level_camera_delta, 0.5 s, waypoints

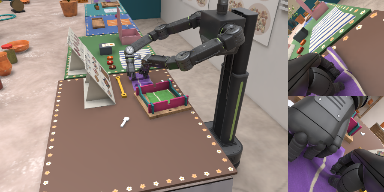R -96 830 1602, 0 100 0, 15 0 -99, 0, tips 15 35 102, 20 48 105, 6 47 105, -9 36 46, -19 35 42. L -6 830 1622, 0 100 0, 32 0 -95, 0, tips 14 -32 104, 19 -44 104, 6 -41 106, -8 -35 48, -18 -34 43. Base. Camera 851, -1 52 85, 100 2 0

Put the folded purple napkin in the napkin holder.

R502472500500500500500t500515493i498490496m499492496r500500500l500500500 L501473499500500500500t502479491i499505498m498513493r499499499l500500500 B500500500
